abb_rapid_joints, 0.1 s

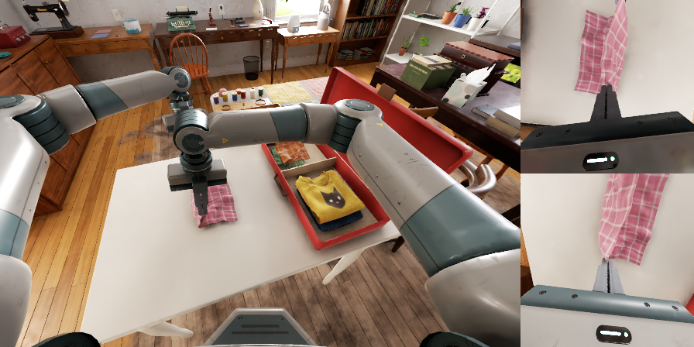R joints 84 -1 -88 103 -93 85 85, 434 168 90, -8 13 -99, 30 -94 -15, 2. L joints 89 34 -93 76 105 -96 76, 642 231 91, -31 -7 -95, -54 83 11, 1. Torso joints 638. Base. Head 0 48. Camera 135 2 581, 67 0 -75, 0 -100 0
T_ROB_R: MoveAbsJ [84.0,-0.7,-87.8,102.9,-92.6,85.2,85.4], vmax, fine, tool0;
T_ROB_R: g_MoveTo 1.8;
T_ROB_L: MoveAbsJ [88.8,33.6,-93.3,75.7,105.0,-96.2,76.4], vmax, fine, tool0;
T_ROB_L: g_MoveTo 1.3;
Set_torso [638.3];
Set_base [0.0,0.0,0.0];
Set_head [0.0,48.0];

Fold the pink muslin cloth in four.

T_ROB_R: MoveAbsJ [82.5,3.2,-87.5,104.4,-91.9,84.2,83.0], vmax, fine, tool0;
T_ROB_R: g_MoveTo 0.1;
T_ROB_L: MoveAbsJ [88.6,30.9,-94.3,76.2,103.2,-93.9,87.2], vmax, fine, tool0;
T_ROB_L: g_MoveTo 0.0;
